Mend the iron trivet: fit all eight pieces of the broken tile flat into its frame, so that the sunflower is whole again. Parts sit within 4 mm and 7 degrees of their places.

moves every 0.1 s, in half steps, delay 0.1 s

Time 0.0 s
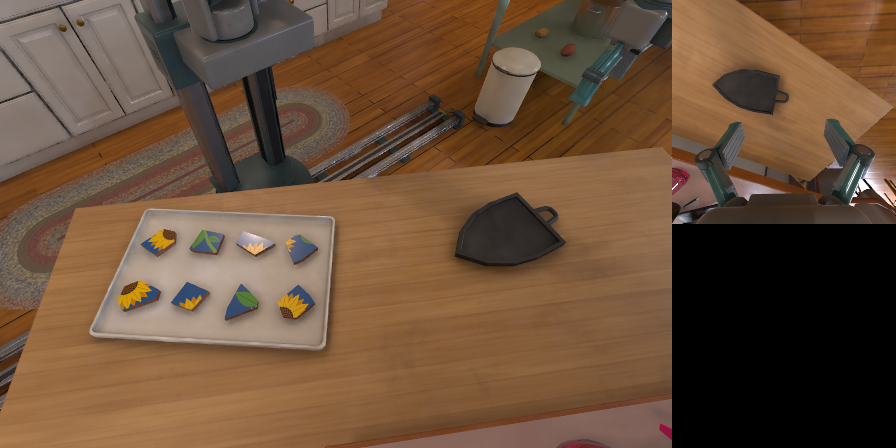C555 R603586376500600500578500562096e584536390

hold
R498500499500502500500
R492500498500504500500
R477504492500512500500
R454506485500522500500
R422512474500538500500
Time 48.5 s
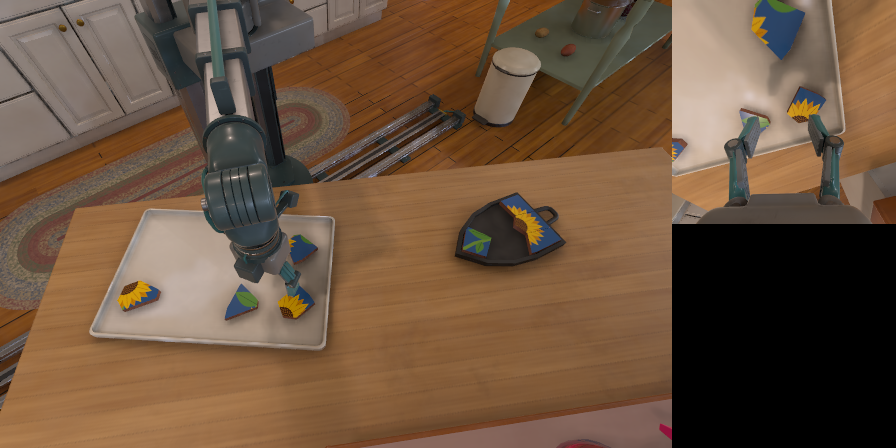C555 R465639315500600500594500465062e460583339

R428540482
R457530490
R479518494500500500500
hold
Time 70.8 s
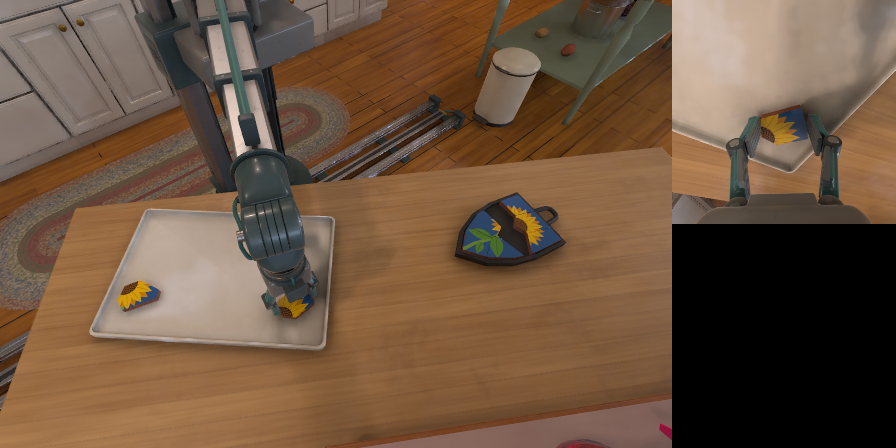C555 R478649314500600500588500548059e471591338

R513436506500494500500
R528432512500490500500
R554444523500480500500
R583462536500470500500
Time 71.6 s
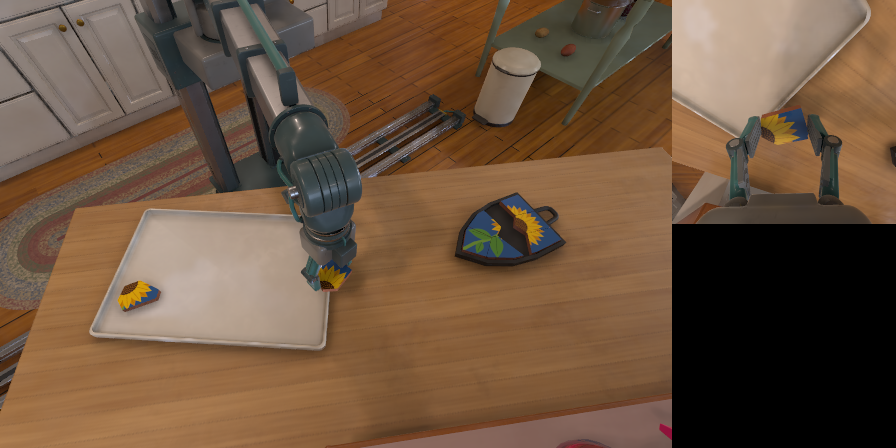C555 R501636324500600500570501572059e491581347

R652500566501444498500
R652500566501444498500
R649498567501444498500
R651500567500444500500
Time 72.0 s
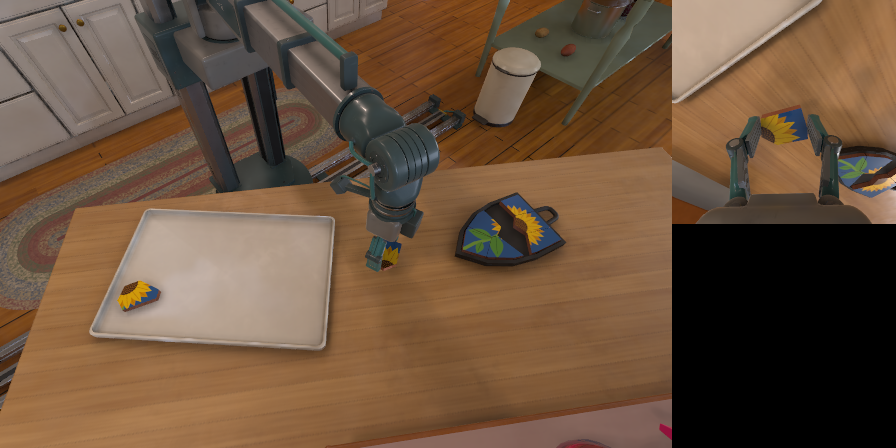C555 R522636333500600500548500588059e507581353

R651500567500444500500
R652500566502444501500
R652502566502444499500
R652506566501444498500
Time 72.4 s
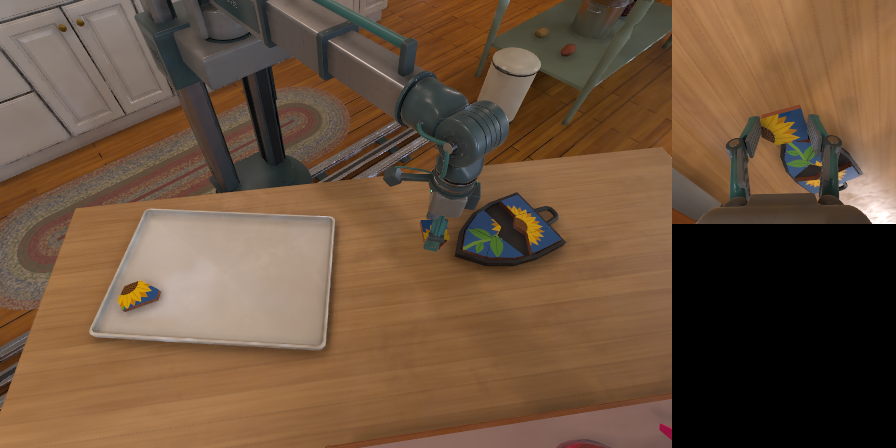C555 R550636345499600500515500599059e534581364

R649514567501444498500
R646522566501446498500
R631528558500452500500
R609530547500460500500
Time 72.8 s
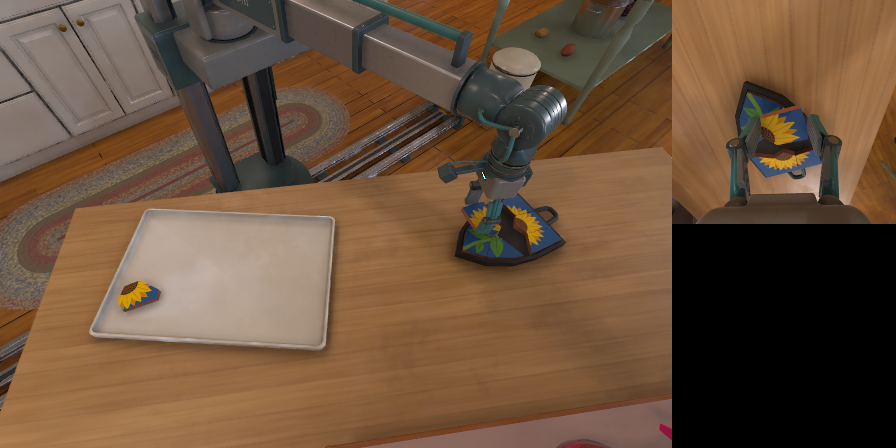C555 R573639355500600500485500599059e555583372

R580528535500470500500
R550522522501480498500
R526516511
hold
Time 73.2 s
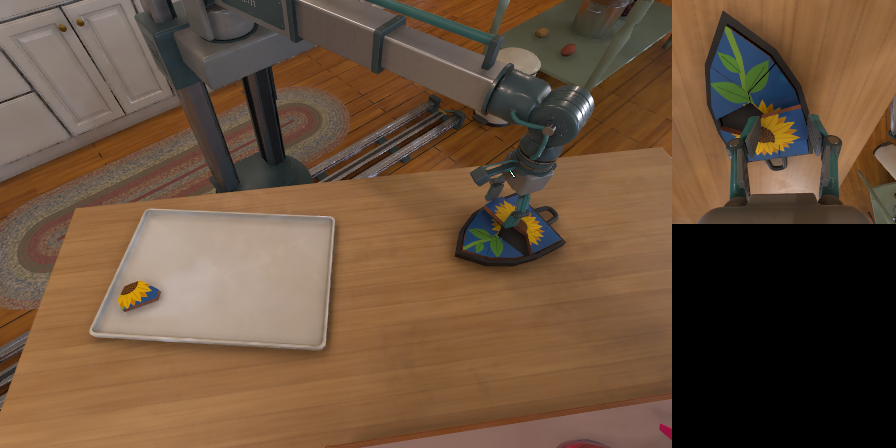C555 R583643359500600500471500596059e565587376

hold
hold
hold
R499504502
R499506502
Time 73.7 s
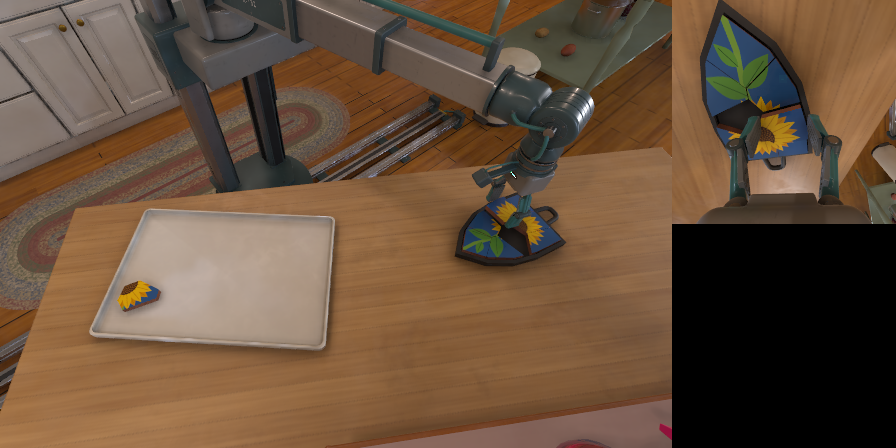C555 R584644360500600500471500596059e565587376

R500512500
R500514500
R500516500
R500514500
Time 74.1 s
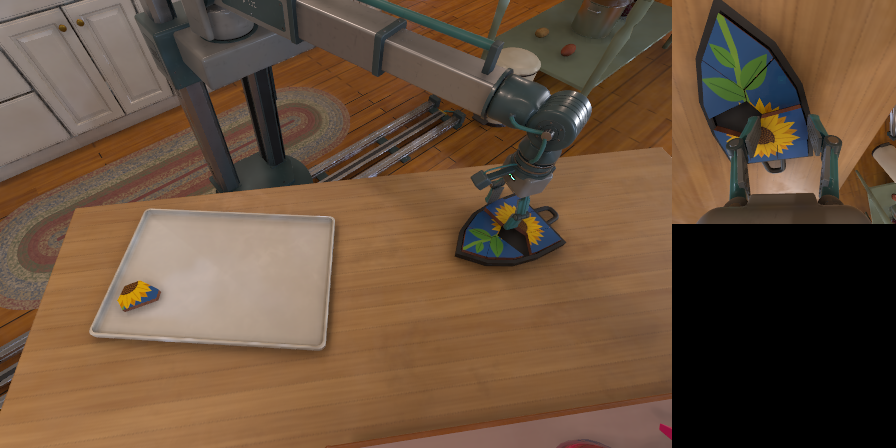C555 R584646360500600500471500596059e565588376

R500514500
R500512500
hold
hold
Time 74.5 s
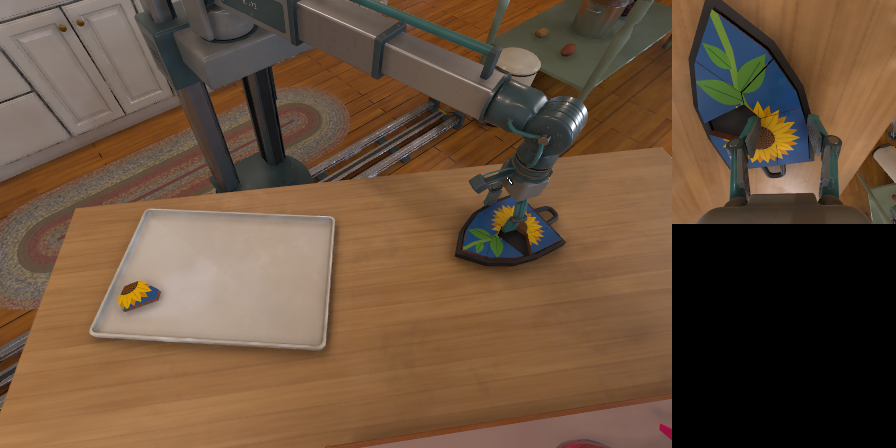C555 R584648360500600500471500596059e565591376

hold
R500502500500500500510
R500502500500500500507
hold
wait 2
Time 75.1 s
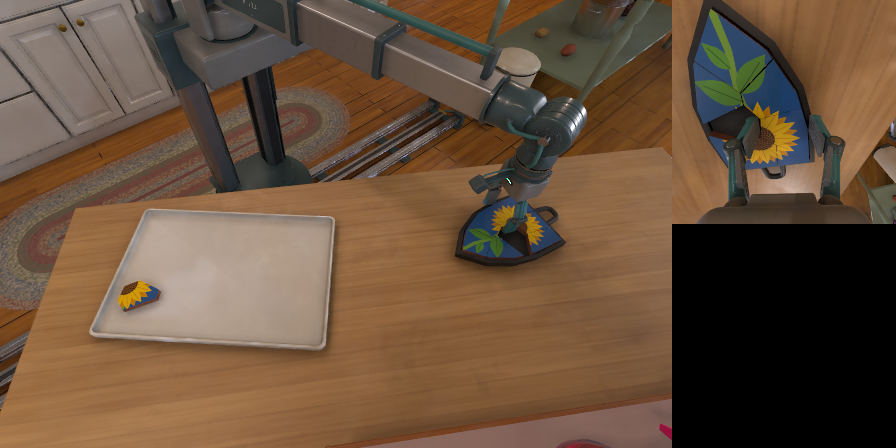C555 R584648360500600500471500596067e565591376

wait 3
R500490500
R498476499
R492456498
R480442497
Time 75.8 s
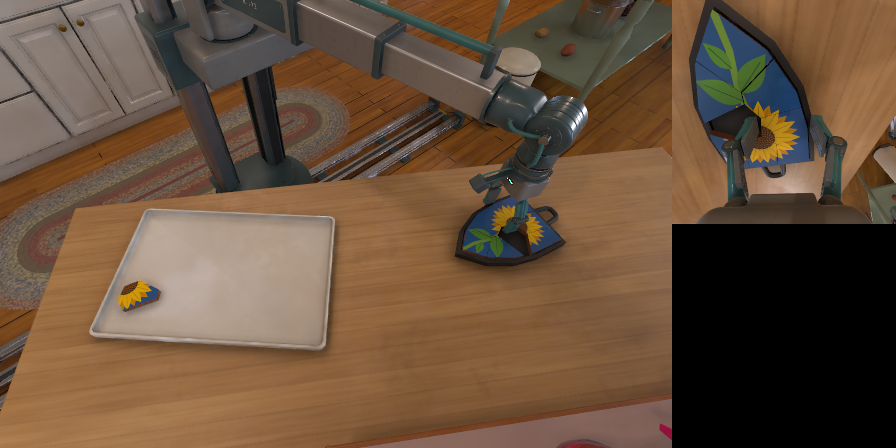C555 R584646360500600500471500596067e565588376

R453436489500498500500
R424438483
R387452472
R360472467500498500500
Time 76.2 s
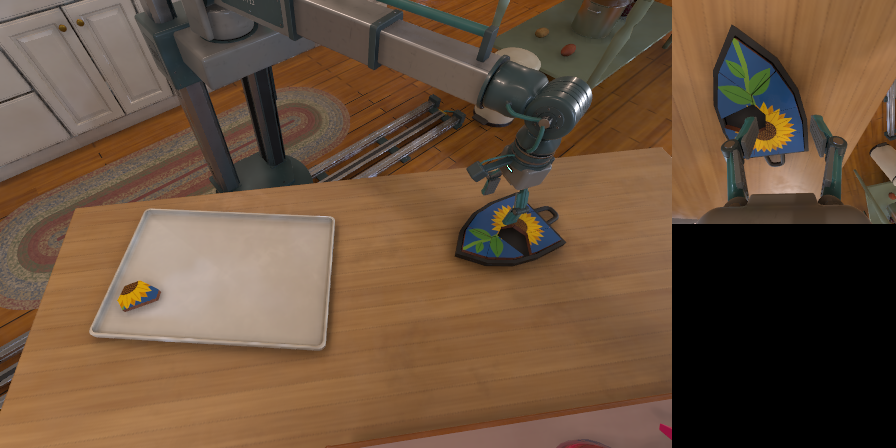C555 R576636358500600500470500595067e555580375

R342488462
R332496461500498500500
R328498460499498502500
R328500460499496502500
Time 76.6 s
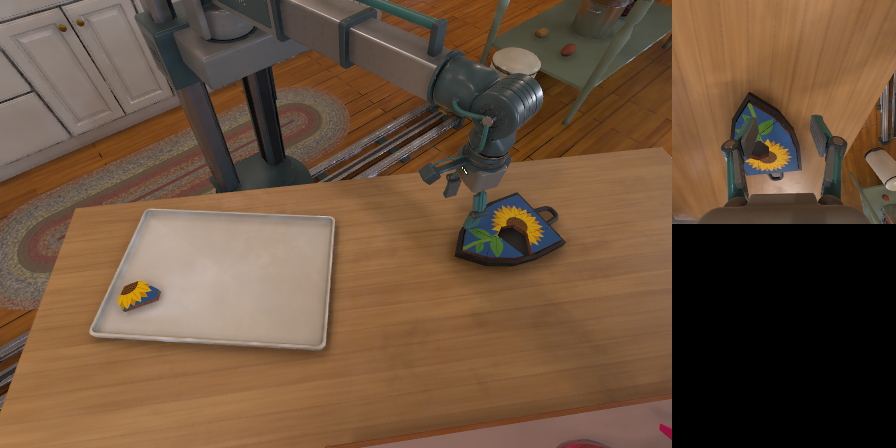C555 R551634352501600500469500595067e531579370

R328500460
R328500460
R328500460500498500500
R328500460
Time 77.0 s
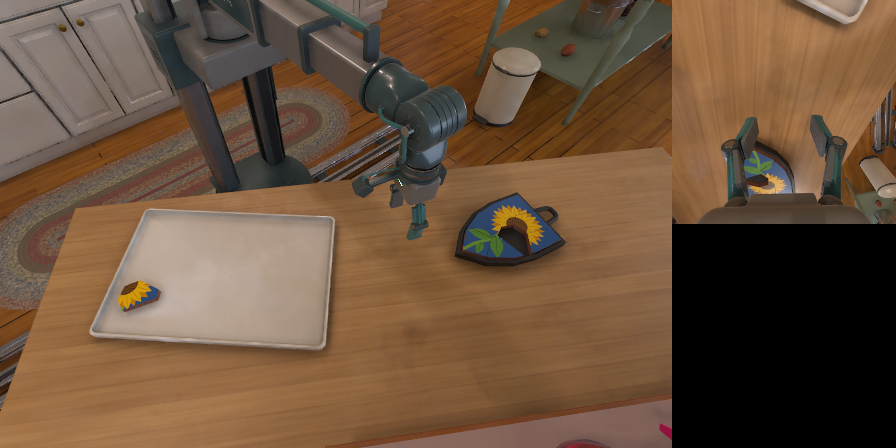C555 R524634346500600500468500595067e507579366

R328500460499498502500
R328500460499498502500
R328500460499496502500
R328500460
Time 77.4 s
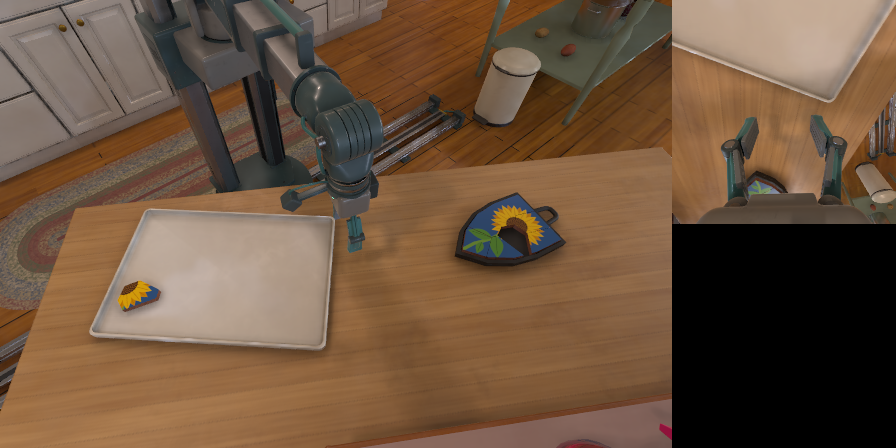C555 R496634339501600500467500594067e483579361

R326500460
R326500460499498502500
R326500460
R328500460499498502500
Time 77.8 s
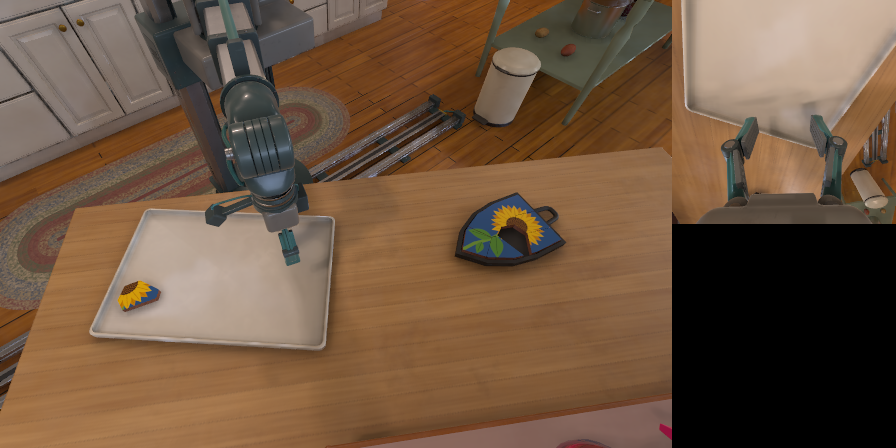C555 R469634333501600500465500594067e459579356

R328500460500498500500
R329502458
R329506458499498502500
R329514458499496502500
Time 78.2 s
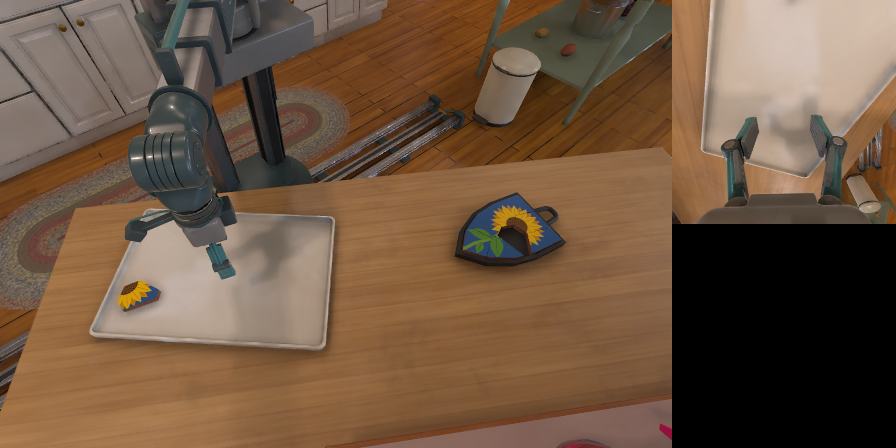C555 R441634326501600500464500593067e435579350

R332526461
R340536463
R364544468
R391546474499498502500
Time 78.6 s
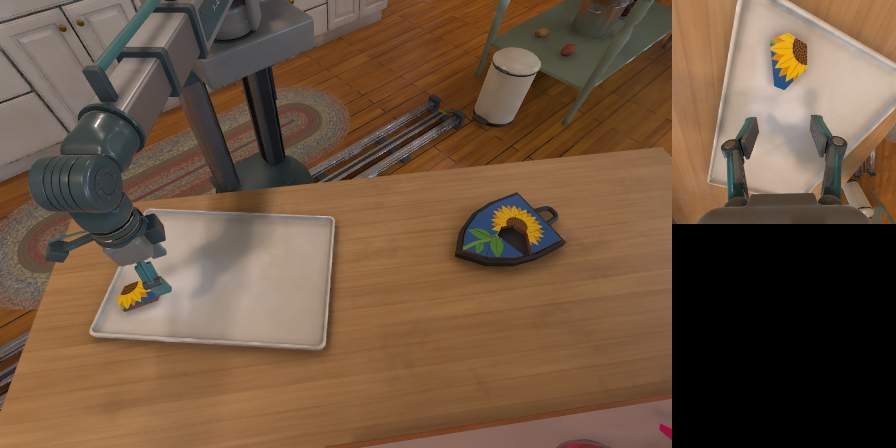C555 R418637321501600500462500593067e418581345

R426540483
R457530490
hold
R492508498
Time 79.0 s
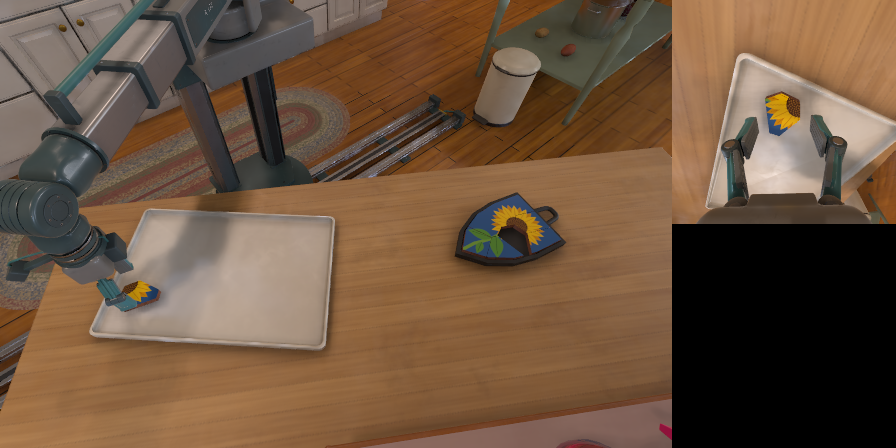C555 R403644317500600500462500592067e406587342

hold
hold
hold
R502510499500500500494
R503518497
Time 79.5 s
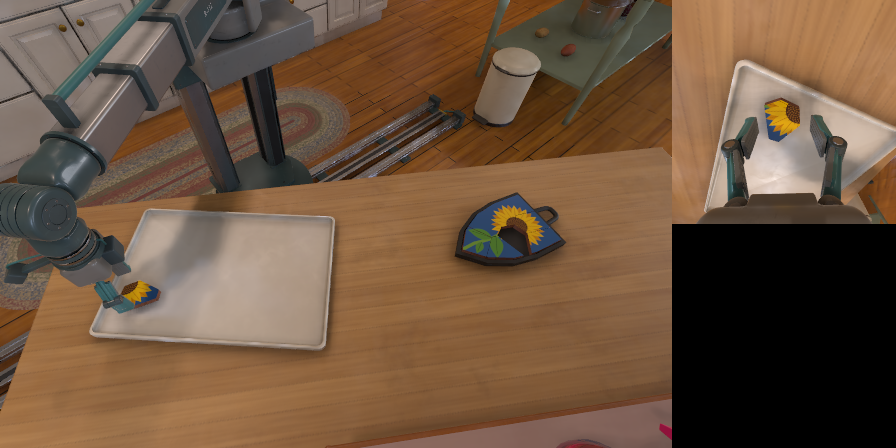C555 R402645317500600500462500592067e405588342

R503524497
R502524499
R500518500
R500514500
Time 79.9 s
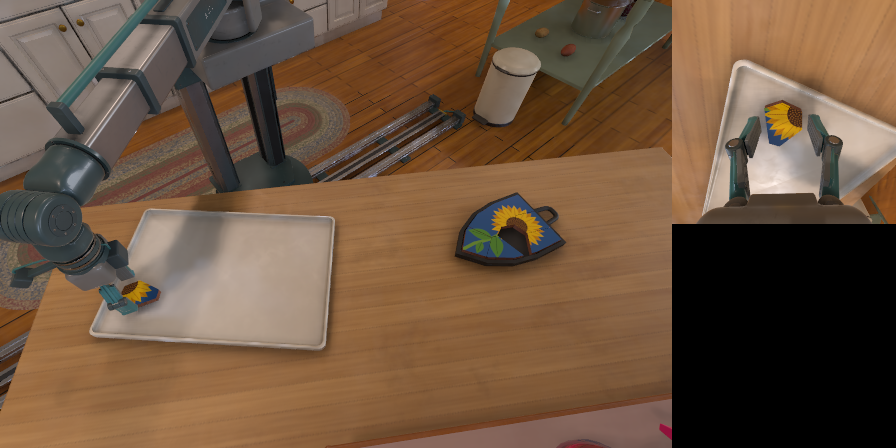C555 R402648316500600500462500592061e406591341

hold
hold
R500502500
hold
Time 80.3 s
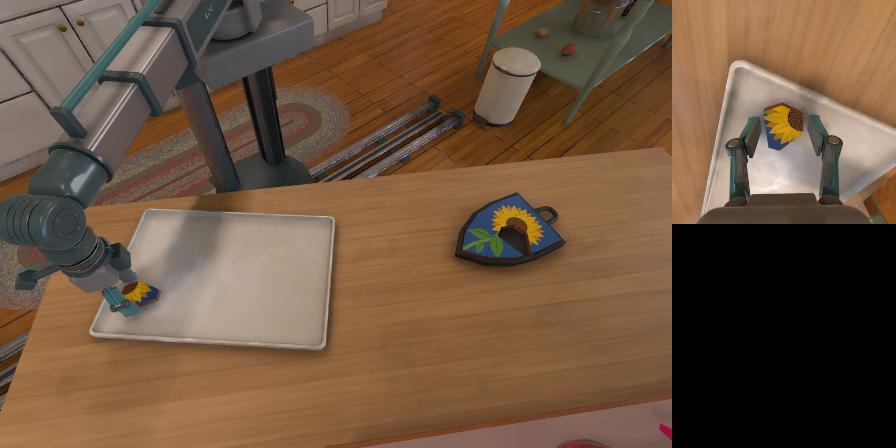C555 R402650316500600500462500592061e405592341

hold
R500500500500500500460
R500500500500500500460
R500500500500500500460
R500500500500500500460
R500500500500500500490
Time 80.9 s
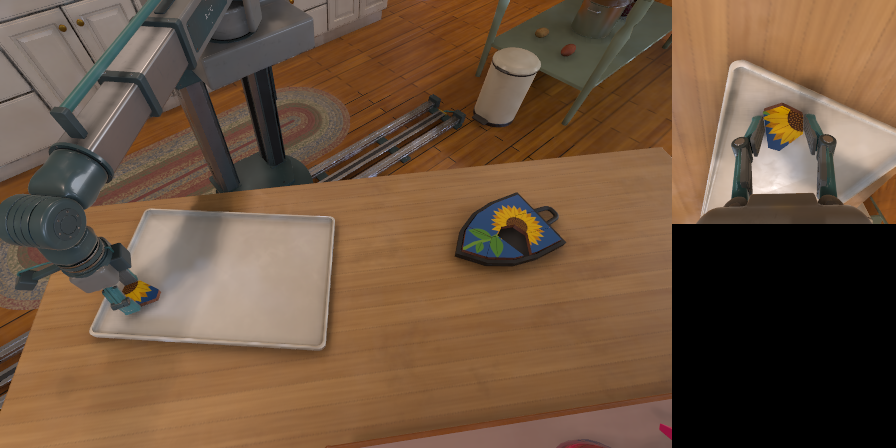C555 R402650316500600500462500592050e405592341

R500500500500500500490
R500494500500500500490
R500484500
R502468501
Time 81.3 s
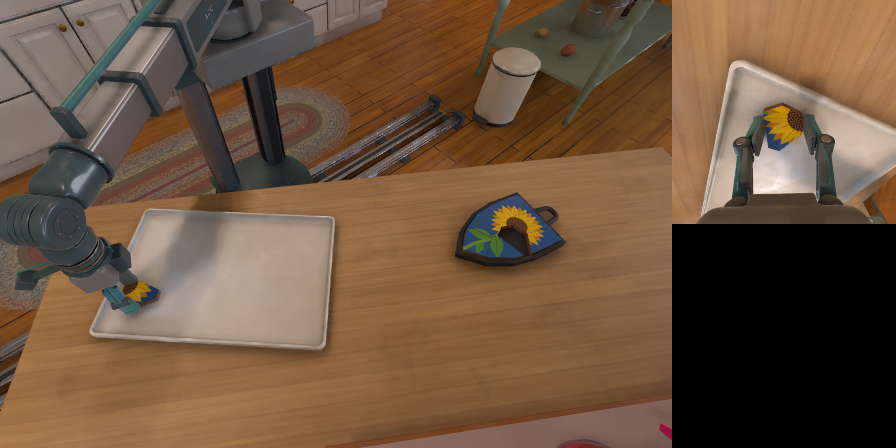C555 R402650316500600500462500592049e405592341

R504450501
R514438502500504500500
R530434504500506500500
R559444510502512501500
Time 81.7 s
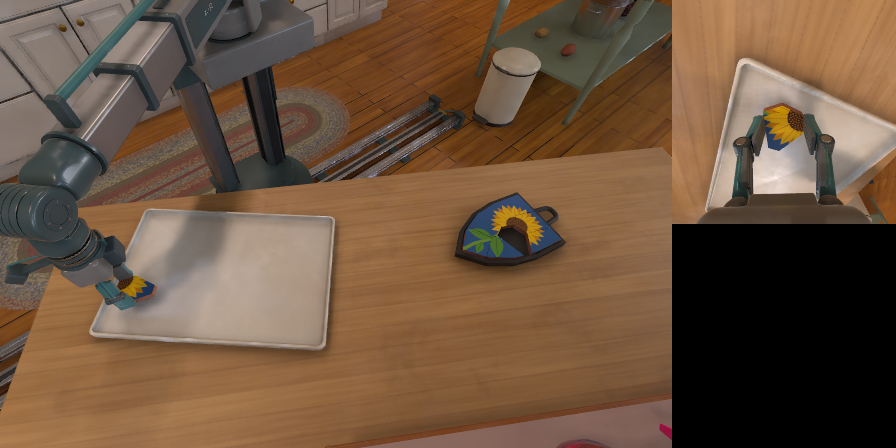C555 R403642317500600500463500593049e407584342

R593462516500518500500
R625480523500524500500
R647492525500528500500
R661496527501530498500
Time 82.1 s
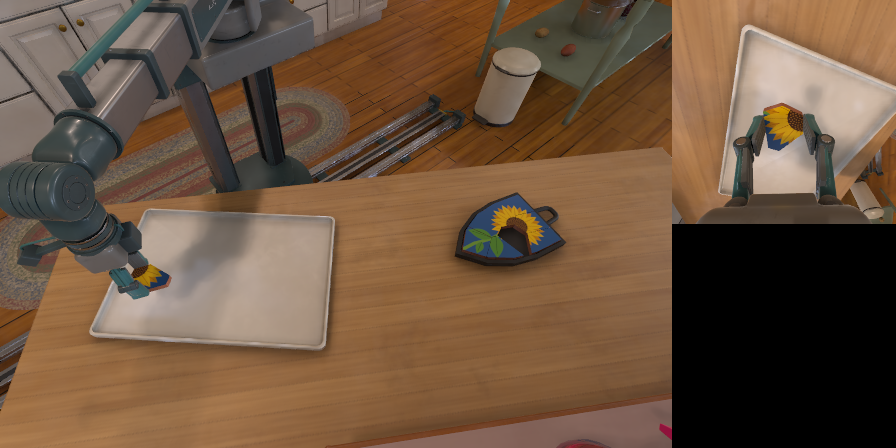C555 R415636319500600500470500595049e417580344

R667498528501532498500
R669498529501532498500
R669500529501534498500
R669500529501534498500
